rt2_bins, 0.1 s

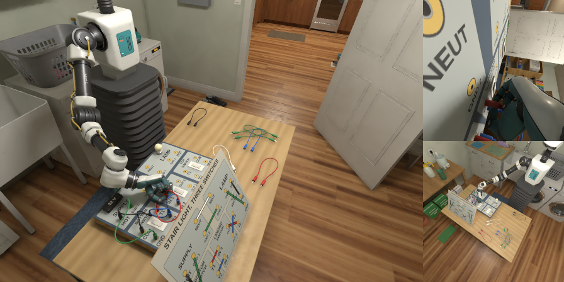R 623 -403 55, 83 -9 -55, 14 99 5, 0, tips 17 38 105, 18 59 109, 6 45 64, -10 41 59, -21 40 53. Base. Camera 1019 -761 830, -38 64 -67, 85 53 3

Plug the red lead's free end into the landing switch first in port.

0 128 128 128 128 128 128 225 128 127 128 128 128 128 128 128 129 128 128 129 128 128 128 128 128 128
